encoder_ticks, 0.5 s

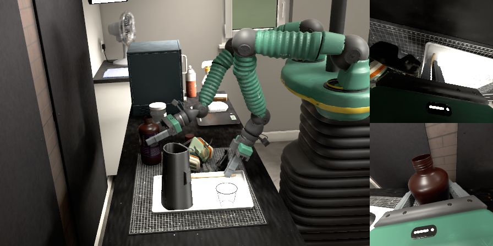R joints 26 98 38 72 139 39 -24, 744 -116 123, 89 32 -31, 34 -94 0, 88. L joints -12 78 20 117 35 -50 -18, 418 36 22, 47 1 -88, -3 100 0, 7. Torso joints 814. Base. Camera 558 1362 777, 1 -93 -37, -100 0 -5
2349,3160,2481,2868,3633,2492,1771,88,1915,2936,2279,3378,2444,1484,1843,7,814,0,0,2048

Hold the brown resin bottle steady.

2348,3160,2481,2869,3634,2492,1771,85,1928,2864,2300,3437,2477,1492,1828,4,814,0,0,2048
